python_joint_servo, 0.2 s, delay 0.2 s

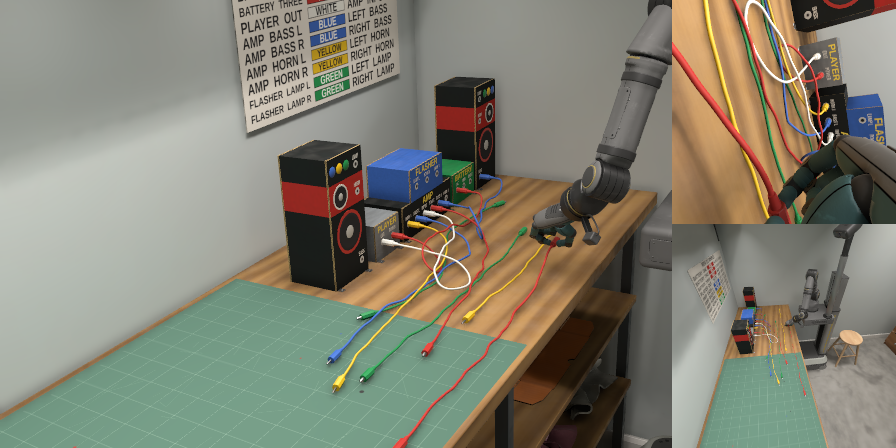R joints -55 28 4 129 108 -54 -74, 333 186 49, 6 -51 -86, 100 6 3, 3, tips 15 26 90, 16 47 92, 6 38 54. Torso joints 546. Base. Camera -145 1584 664, 54 -77 -35, -83 -55 -7
arm.servo_j([-0.958, 0.480, 0.077, 2.246, 1.880, -0.940, -1.285])
arm.gripper.move(0.003)
arm.move_thumb(0.015, 0.026, 0.090)
arm.move_index(0.016, 0.047, 0.092)
arm.move_middle(0.006, 0.038, 0.054)
torso.move(0.546)
base.move(0.000, 0.000, 0.000)

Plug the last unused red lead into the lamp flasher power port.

arm.servo_j([-0.955, 0.322, 0.010, 2.408, 1.543, -0.867, -1.118])
arm.gripper.move(0.000)
arm.move_thumb(0.015, 0.029, 0.089)
arm.move_index(0.016, 0.043, 0.090)
